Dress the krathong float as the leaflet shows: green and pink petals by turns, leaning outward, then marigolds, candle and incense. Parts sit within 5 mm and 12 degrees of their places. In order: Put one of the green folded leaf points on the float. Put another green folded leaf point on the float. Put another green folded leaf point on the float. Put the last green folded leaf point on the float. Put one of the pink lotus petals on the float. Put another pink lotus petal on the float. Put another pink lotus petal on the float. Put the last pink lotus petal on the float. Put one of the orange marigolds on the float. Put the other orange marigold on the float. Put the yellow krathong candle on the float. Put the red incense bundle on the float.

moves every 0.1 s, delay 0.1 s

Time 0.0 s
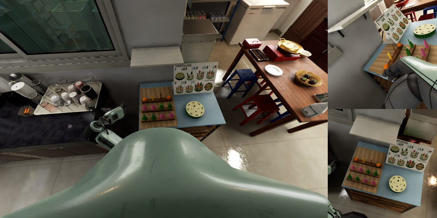C560 R411661352448555566585528544115t519487648i527625649m505626650r484626645e483657258

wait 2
Ri501500500m501500500r500488501
Ri502500500m502500500r500451492
Ri503500500m502500500r502430465
Rm502500500r503440438
Rr504471444
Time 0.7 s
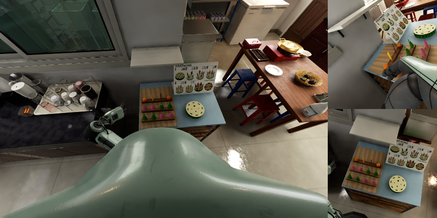C560 R411661352448555566585528544115t519487648i530625649m507626650r484563625e483657258

Rr501494469
hold
Rr500500498
R500497500
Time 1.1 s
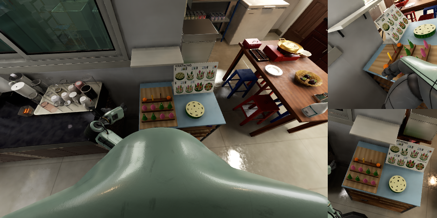C560 R411661352448555566585528544115t519487647i530625649m508626650r486548580e483657258

R500490500e500491500
R500484500e501482500
R500483500e501480499
R501487500e501486500
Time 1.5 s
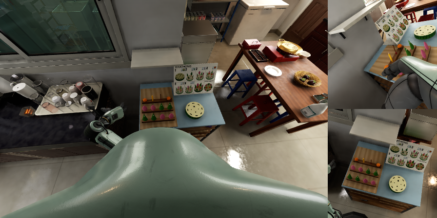C560 R411661352448555566585528544115t519487647i530625649m508626650r487548580e483656258

R500494500
hold
hold
hold
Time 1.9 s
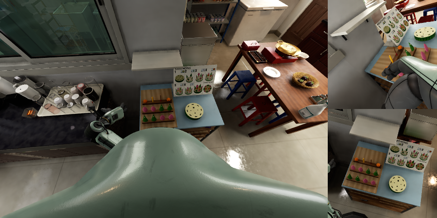C560 R411661352448555566585528544115t519487647i530625649m508626650r487548580e483657258

R501500500i500499500
R506502501500499500500t500504501i500494501m500496500
R513506502499498500500t500507501i500491501m500493500
R521509504497494498500t500510501i500489500m500490500
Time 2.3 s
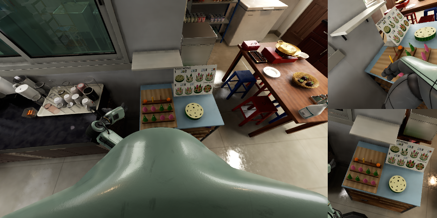C560 R414662352447555564585528545111t520491648i530619650m508622650r487548580e485658257

R526511507495489497500t500510500i500489500m500489500
R528512507493486496500t500510500i500490500m500489500
R527511506493484496500t500510500i500490500m500489500
R525510506494484495500t500511500i500489500m500489500
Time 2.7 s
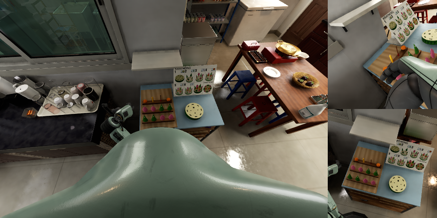C560 R424668354439564547576529559084t520503649i530605650m508608650r487548580e494659252

R525510507494484494500t500512500i500489500m500489500
R525511507494484494500t500511500i500489500m500489500
R525511507494484494500t500510500i500489500m500489500
R524511507494485493500t500510500i500489500m500489500
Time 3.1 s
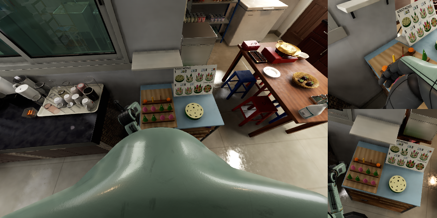C560 R435673357436573524561529573057t520517649i530591650m508594650r487548580e498659251

R524511507495485493500t500509500i500489500m500489500
R524511506495484493500t500509500i500489500m500489500
R523511506496484492500t500510500i500494500m500493500
R523511507496484492500t500510500i500496500m500495500
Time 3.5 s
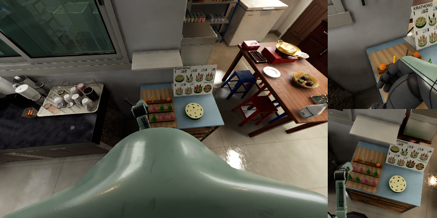C560 R446678359441580503545529584033t520528649i530578650m508581650r487548580e497659254

R523512507496484492500t500501499i500497499m500498499
R523512506497484491500t501509497i500494498m500493498r500500497
R523512505498484491500t500501500i501500500m500498500r500500499
R522512506498484491500t500504500i500499500m500499500
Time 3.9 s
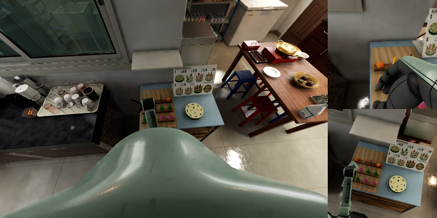C560 R457684361452587486526529592020t520536647i530574649m508576649r487548578e497658261

R522513505498484491500t500509498i499496499m500497499r500501498
R521513505499484491500t499498501i500502501m500501501r500500501
R521514504499485491500t499497501
R520514504500485491500
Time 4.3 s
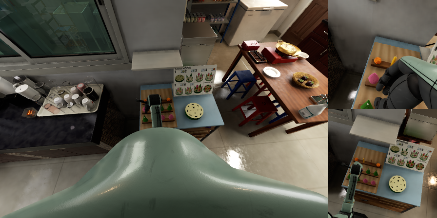C560 R467690362469592474507529595021t519536648i530576650m508577650r487548579e497657267

R520515503500485492500i500501500
R519518501500487493500
R517519500501491495500
R510516499501496497500
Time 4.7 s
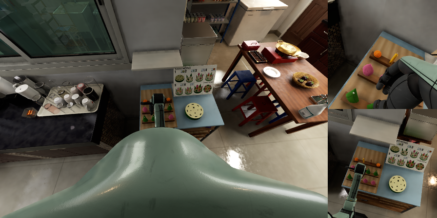C560 R476698363484594470491529595023t519535649i531577650m508577650r487548580e498657268

R504511498
R501505498
R500502499500500500500
hold
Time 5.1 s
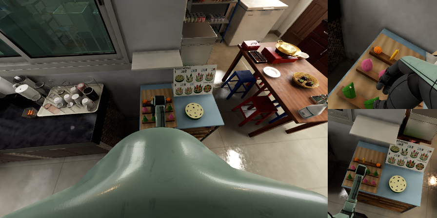C560 R477701362485594470491529595023t519535649i530577650m508577650r487548580e498657267

hold
R501506499
R501513497500499500500
R501522494
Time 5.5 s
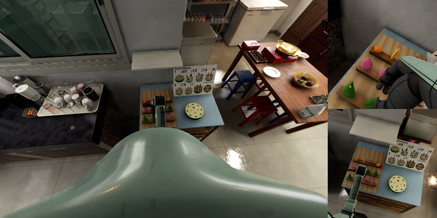C560 R477704362486594470490529595023t519535649i530577650m508577650r487548580e498658266

R501527492
R501526492
R500521493t500502500i500498500m500498500
R500514495t500505500i500495500m500494500
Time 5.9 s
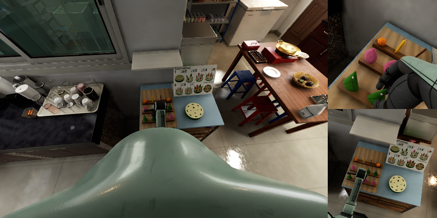C560 R478715359486594469490529595023t519535649i530576650m508577650r487548580e499658262

R500508497i500495500
Rt500504500i500494500m500494500
R500501500t500504500i500494500m500494500
Rt500504500i500494500m500494500
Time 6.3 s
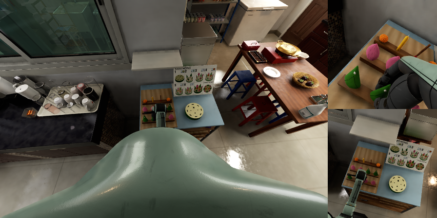C560 R478717358486594470490529595010t519540649i531569650m508570650r487548580e499658261

Rt500504500i500494499m500494499
Rt500502499i500498499m500498499
Rt501503499r500500498
Rr500500497
Rt501504499r500500497
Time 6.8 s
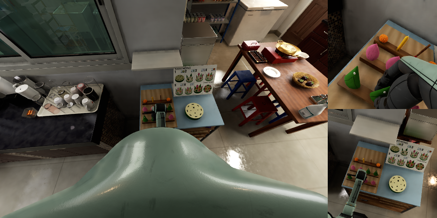C560 R478717358486594470490529595008t519541649i531567650m508568650r487548579e499658261

R500499500r500501497
R500494500
R500488500
R500482500
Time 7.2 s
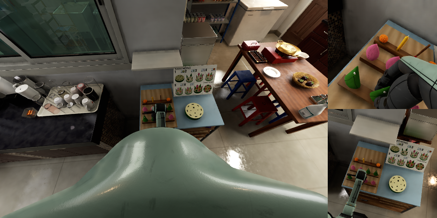C560 R478715358486594470490529595008t520541649i531568650m508568650r487549575e499658261

R501478500500501500500
R504471500500505500500
R507466500499510500500
R511470500499514500500
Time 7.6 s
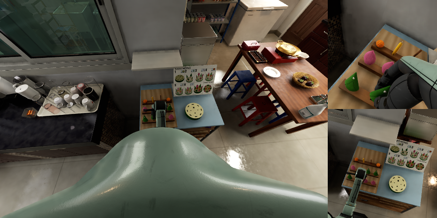C560 R479704358484594471495529596008t520541649i531568650m508568650r487549575e499658261

R514477501499517500500
R516483500499519500500
R517486500500519500500
R519489500500518499500
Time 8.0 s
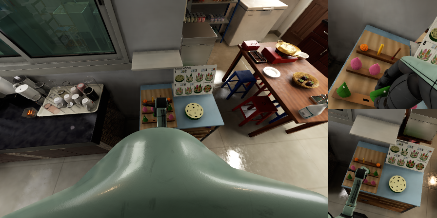C560 R485694358476594476521529593008t520541649i531568650m508568650r487549575e499658260

R520491500499518499500
R520492501499518500500
R520494501500518500500
R521495500500519499500
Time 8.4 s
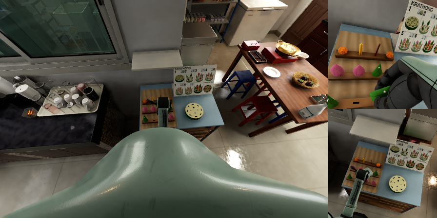C560 R493690359470594483546530584008t520541649i531568650m508568650r487549575e500659260

R521496500500519499500
R521497500500518500500
R521498500500518500500
R521499500500518499500
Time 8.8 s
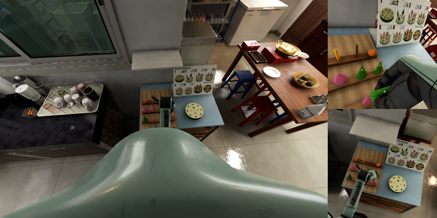C560 R503689359467594492568529567008t520541649i531568650m508568650r487549575e500659260

R521500500499518499500
R521500500499519500500
R521500501500519500500
R521500500500518499500
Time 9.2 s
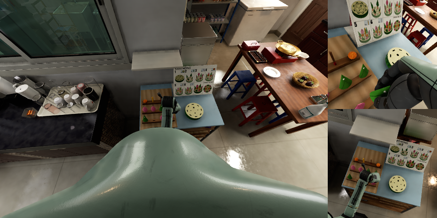C560 R512688360466594502584530545008t520541649i531568650m508568650r487549575e501658262

R521500500500518499500
R521500501500519499500
R521500500500519500500
R520500500500518500500
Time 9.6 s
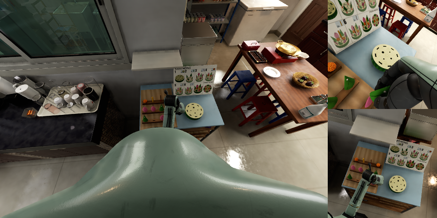C560 R521688360468594512594529519008t520541649i531568650m508568650r487549575e502658265

R520500500499518499500
R521500500499519499500
R521500501500519500500
R520500501500518500500
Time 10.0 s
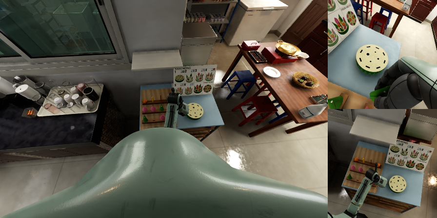C560 R531689361473594520595529492008t520541649i531568650m508568650r487549575e503657269

R520500500500518499500
R520500500500518499500
R519499501501518499500
R520500500502518499500
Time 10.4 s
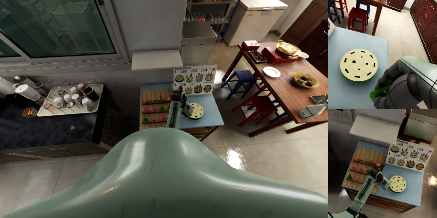C560 R540688361480594527589529466008t520541649i531568650m508568650r487549575e505656274

R520500500503518499500
R519500500504518499500
R519501500504518499500
R519501500504518499500
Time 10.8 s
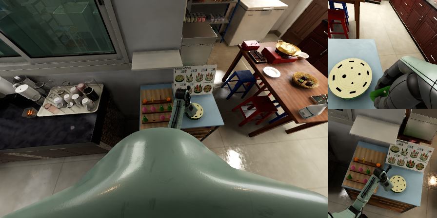C560 R549689362490593536577531444008t520541649i531568650m508568650r487549575e507655277

R519502500504518499500
R519503500504518499500
R519504501503518500500
R519504501502519500500
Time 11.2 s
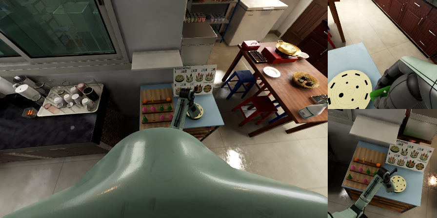C560 R558690362502590543559534427008t520541649i531568650m508568650r487549575e510653280

R518506501502519500500
R518508501502518501500
R518509501501518502500
R518513502499518503500
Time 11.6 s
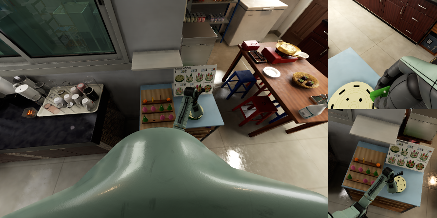C560 R567693363513589544535537414008t520541649i531568650m508568650r487549575e515651286

R517517502496517504500
R513520503494512505500
R509521502493508505500
R504517501494504503500
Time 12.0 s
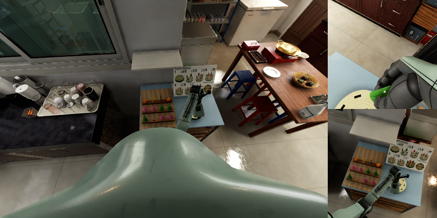C560 R574701363516592535513533406008t520541649i531568650m508568650r487549575e521645295

R502511500497501502500
R500505499
hold
hold
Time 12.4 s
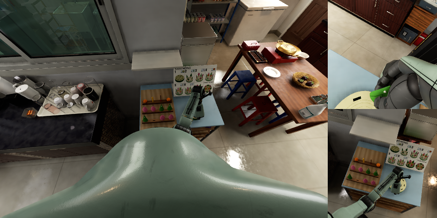C560 R575705363514594530510529405008t520541649i531568650m508568650r487549575e522643297

hold
R500504500t500505498i499498499m500497498
R500507500t500510497i499495498m500495497r500500498
Rt501515495i498493497m500493496r500500497
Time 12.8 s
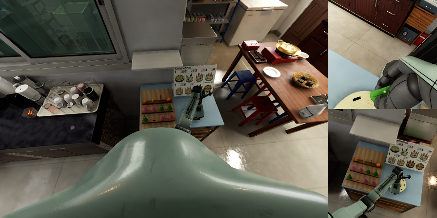C560 R575707363514594530510529405007t520541648i531568650m508567650r487549575e522643297

Rr500500497
Rr500501497
Ri499493498r500501497
R500501500r500501497
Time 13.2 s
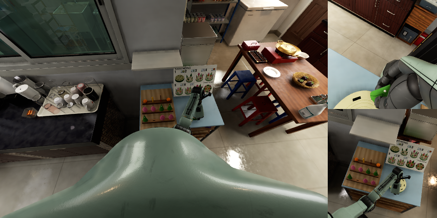C560 R575707363514594530510529405006t520543648i530568650m509567649r487550571e522643297

R499502499500501500500r500501497
R498503498
R498505498
R499506500
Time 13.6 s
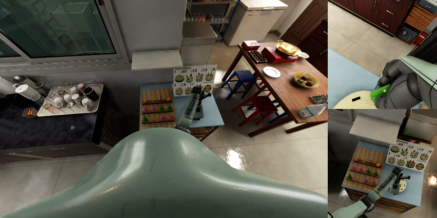C560 R574708363514594530509529405006t520543648i531567650m509567649r487551568e522644297

R500506500
R500505500
R500505500
R500505500
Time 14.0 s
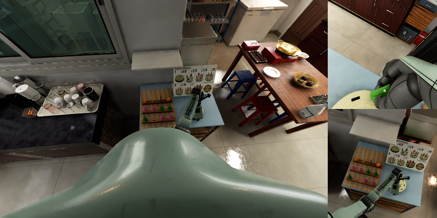C560 R574711363515594530509529405006t520543648i531567650m509567649r487551568e522644297

R500505500
R500506500
R500506500
R500505500
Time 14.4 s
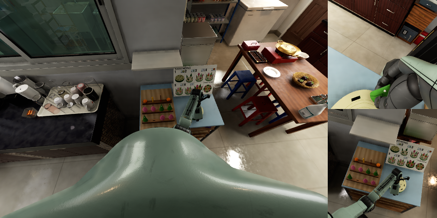C560 R574714363514594530509529405006t520543648i531567650m509567649r487551568e522643297

R500505500
hold
R499501500
hold
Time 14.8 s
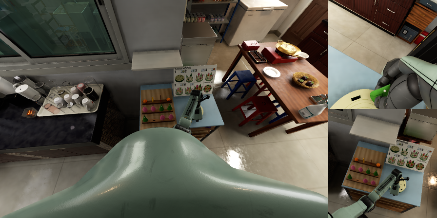C560 R574715363514594530509529405006t520543648i531567650m509567649r487551568e522643298

R500500500
Rt501512496i499494498m499495498
Rt500505499i499497499m500498499
Rt500499500i500501500m501500500
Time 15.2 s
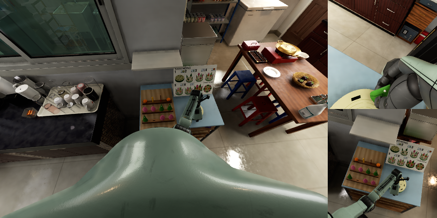C560 R574715363514594530509529405006t520542648i531567650m508567649r487551568e522643298

Rm500501500
Rt500499500i500501500
Ri500501500m500501500
Rt500498500i500503500m500502500
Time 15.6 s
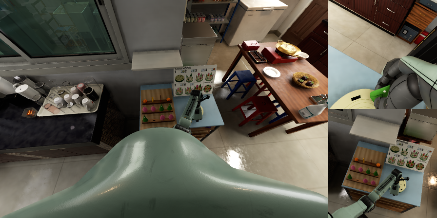C560 R574715363514594530509529405010t519540648i531569650m509569650r487551568e522643298

Rt500494500i500506500m500507500r500499502
Ri500506500r500499506
Rt500497500r500499506
Ri500502500r500499507
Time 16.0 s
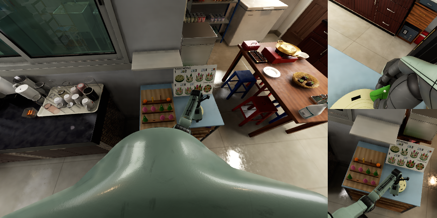C560 R574715363514594530509529405021t519535648i531575650m509575650r487550571e522643298

R500495498t500501500r500499506
R500488496r500499505
R500479493501500499500
R500473492503500498500
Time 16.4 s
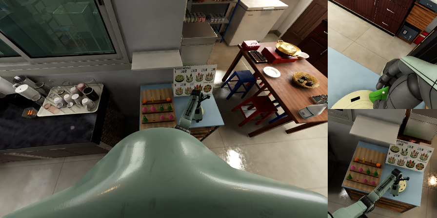C560 R574712362515594530509529405021t519536648i531576650m509576650r487549579e521645295

R500474491505500497500r500500501
R499478492506499495500
R494481495506496496500
R488482499506492497500
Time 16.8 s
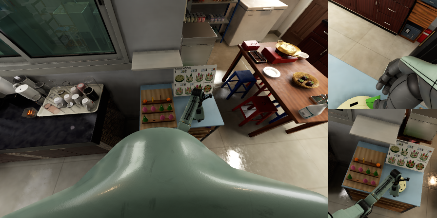C560 R574701358519590538513536408021t519536648i531576650m509576650r487549580e518650287

R485486502504487499500
R485491504501483501500t500499500i500501500m500502500
R486495506499482502500
R487496506498482502500
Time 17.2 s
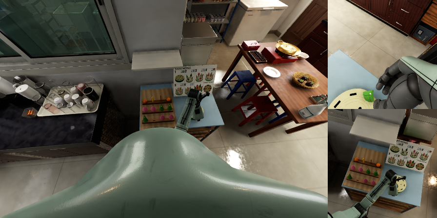C560 R567695360510589545532540414022t519536648i531576650m509577650r487549580e514652283

R488497506498481502500
R488497506497481502500
R488498506496482502500
R488498506497482502500
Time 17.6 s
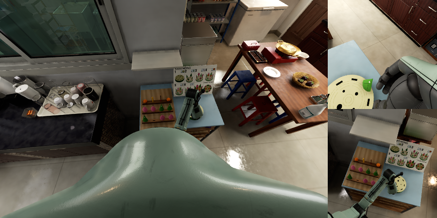C560 R561694362495591542554538425023t519535648i531577650m509578650r487549580e513652282

R488498507496482502500
R488498507496482501500
R488498507496482501500
R487499507495482501500
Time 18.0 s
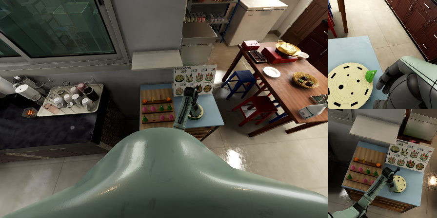C560 R555693365482593533572535440023t519535648i531577650m509578650r487549580e512652283

R487499507495482501500
R487499507495482501500
R487499508494482500500
R488499508494483500500
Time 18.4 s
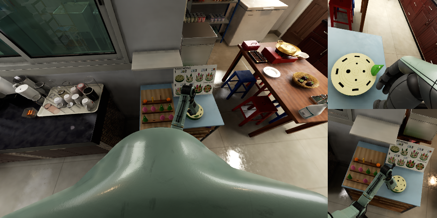C560 R549693367474595519586532460023t519535648i531577650m509578650r487549580e511651286

R487500508494483500500
R487500508493483500500
R487500508493483500500
R486500508493483500500
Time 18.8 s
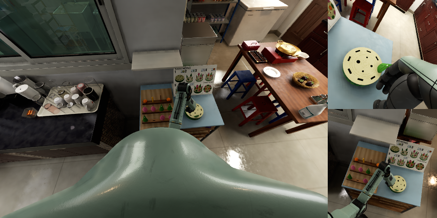C560 R543693370471596501594528481023t519535648i531577650m509578650r487549580e510649291

R486500508492483499500
R486499509492483499500
R487500508492483500500
R487500508491484500500
